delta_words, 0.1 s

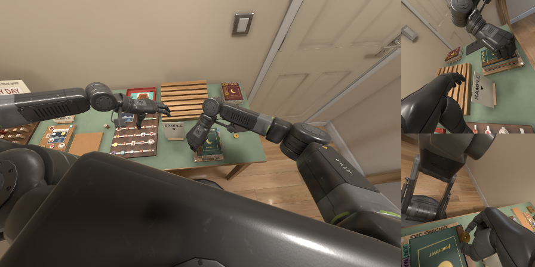R -5 592 241, 1 100 1, -67 1 -74, 10, tips 15 28 124, 15 63 125, 7 43 73, -10 40 65, -21 39 59. L -204 505 330, 1 100 0, -87 1 -49, 96, tips 15 23 116, 22 -117 117, 4 -117 119, -13 -118 115, -28 -113 96. Base. Head 17 62. Camera 669, 0 88 47, 100 0 0

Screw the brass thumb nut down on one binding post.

R right 1 near 1 cw 29 close 10t502510497i502489496m500500497r500500497l500500498 L right 1 up 1 near 1 tipaway 0t500500500i500500500m500499499r500500500l500499499 B500500500
